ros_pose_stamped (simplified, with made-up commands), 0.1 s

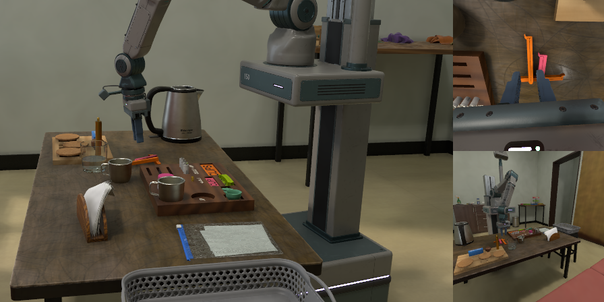R 503 -119 90, -11 1 -99, -4 -100 -1, 25. Base. Camera 985 1555 512, -41 -88 -26, -91 41 4
pose: {position: {x: 0.5032, y: -0.1191, z: 0.0897}, orientation: {x: -0.998, y: 0.018, z: 0.056, w: 0.004}}
gripper: {position: 0.0248}
base: {forward: 0.0000, left: 0.0000, turn_left: 0.000}

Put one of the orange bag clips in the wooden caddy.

pose: {position: {x: 0.5143, y: -0.1220, z: 0.0756}, orientation: {x: -0.998, y: 0.031, z: 0.058, w: 0.001}}
